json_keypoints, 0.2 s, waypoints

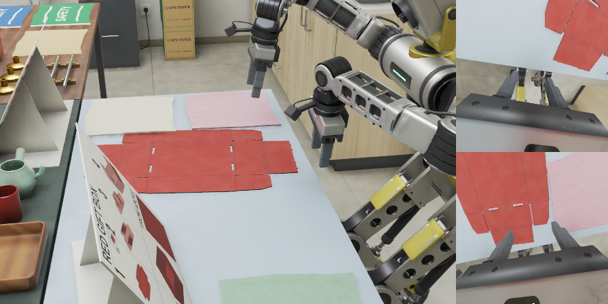R 460 -102 157, 18 -2 -98, -6 -100 1, 77. L 361 171 99, 0 -21 -98, -1 -98 21, 55. Base. Camera 753 1302 739, -14 -87 -48, -99 16 -1
{"right": {"points": [438.1, -99.3, 274.9, 462.5, -53.3, 156.5, 456.8, -150.1, 157.3]}, "left": {"points": [361.2, 195.3, 216.3, 360.7, 133.9, 106.6, 361.5, 207.4, 91.2]}, "base": [0.0, 0.0, 0.000]}

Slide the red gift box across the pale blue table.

{"right": {"points": [468.8, -90.5, 258.2, 501.1, -48.3, 141.4, 494.1, -139.0, 142.1]}, "left": {"points": [355.9, 212.6, 207.8, 354.7, 150.7, 100.0, 356.0, 213.6, 83.5]}}
